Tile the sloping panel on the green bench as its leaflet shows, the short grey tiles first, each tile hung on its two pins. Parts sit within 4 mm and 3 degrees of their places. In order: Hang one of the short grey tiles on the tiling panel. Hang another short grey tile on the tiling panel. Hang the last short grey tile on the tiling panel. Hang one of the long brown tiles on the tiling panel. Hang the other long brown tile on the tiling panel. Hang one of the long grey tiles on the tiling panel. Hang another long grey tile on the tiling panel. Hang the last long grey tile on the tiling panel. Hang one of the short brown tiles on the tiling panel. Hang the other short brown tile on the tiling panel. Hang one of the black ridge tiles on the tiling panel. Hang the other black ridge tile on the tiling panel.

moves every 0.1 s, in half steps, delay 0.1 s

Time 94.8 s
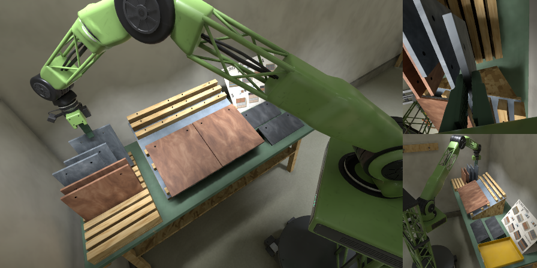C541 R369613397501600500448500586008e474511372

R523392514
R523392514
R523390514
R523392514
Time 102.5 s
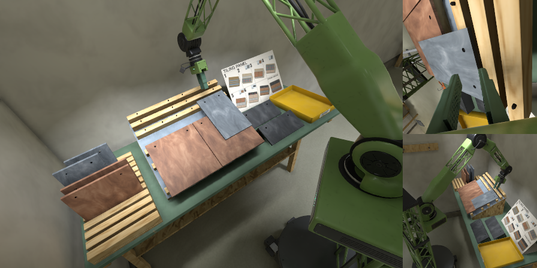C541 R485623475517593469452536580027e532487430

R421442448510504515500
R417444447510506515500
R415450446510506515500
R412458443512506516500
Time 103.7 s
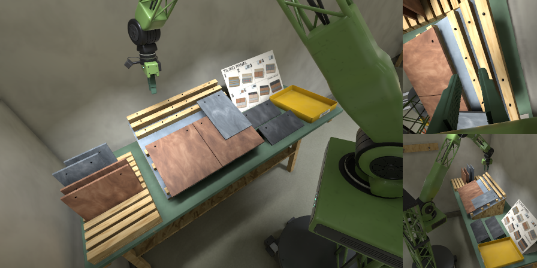C541 R428601438481598495457496590027e522473393

R406522440514506518500
R408524442514506518500
R412522443512504518500
R418520449510504515500
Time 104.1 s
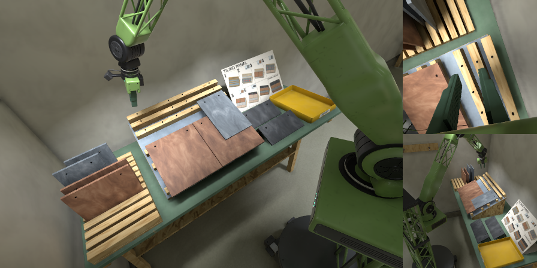C541 R407605425469595507462481591027e512477383

R438516461509504513500
R457510474506502508500
R480502488503502505500
R493502496501500502500
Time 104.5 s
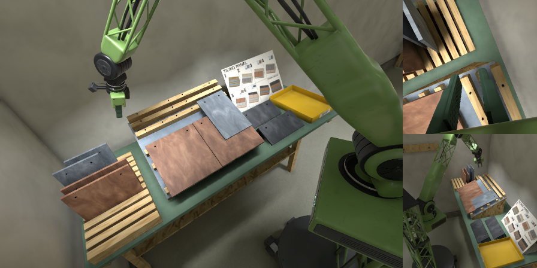C541 R393608416461591514467472590027e505481377

R500502500
hold
hold
hold
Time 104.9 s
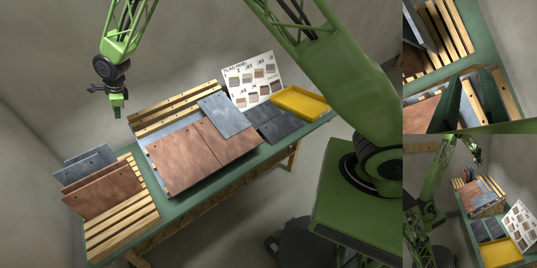C541 R393608416460591514467472590027e505481377

B500500505
B500500519
B500500536
B500500545
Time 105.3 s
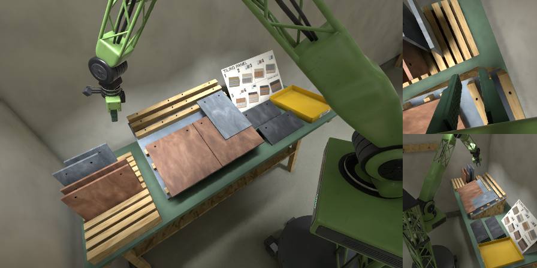C541 R388608403459591511462472588027e502481370

B500500542
B500500528
hold
hold
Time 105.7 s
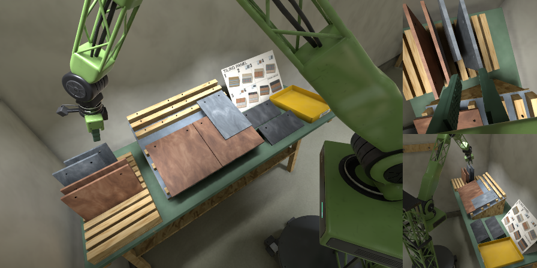C541 R383608382459591508454471584027e499481359

hold
hold
hold
R490504499500500494500
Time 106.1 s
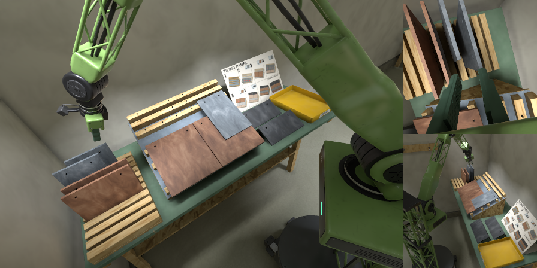C541 R383608383459591508455472584027e500481360

R477510500497500487500
R463520498496500478500
R452522500494500469500
R443526497493500465500
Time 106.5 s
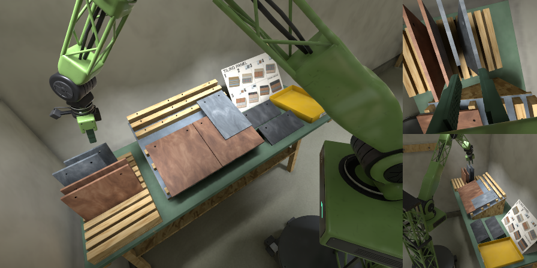C541 R376611382474596505451482585027e489490361

R440530498493500465500
R449538499494500469500
R459550499495500474500
R475560500496500484500
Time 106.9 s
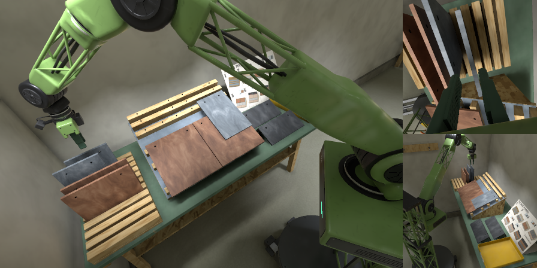C541 R366618382495600501448496586027e475506362

R490560499500500494500
R500548500
R500540500
R500524500
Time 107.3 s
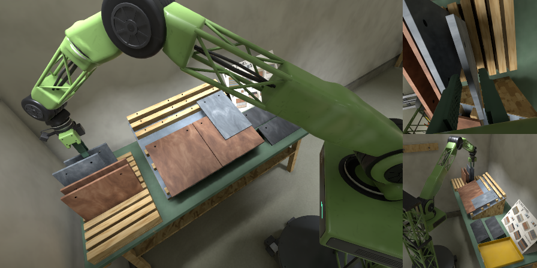C541 R363631382500600500448500586027e467519363

hold
hold
R500500500500500500473
hold
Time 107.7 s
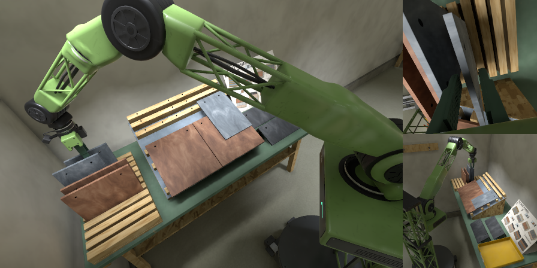C541 R363631382500600500448500586027e466519363

hold
hold
hold
hold
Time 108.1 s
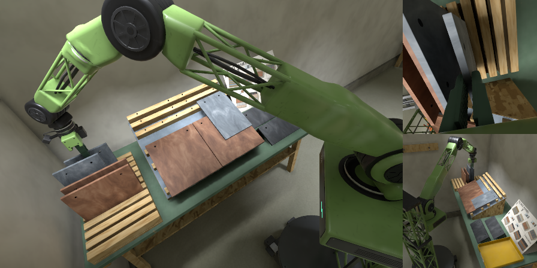C541 R363631382500600500448500586009e466519363

hold
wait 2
R500482500
R503460503
R512430508
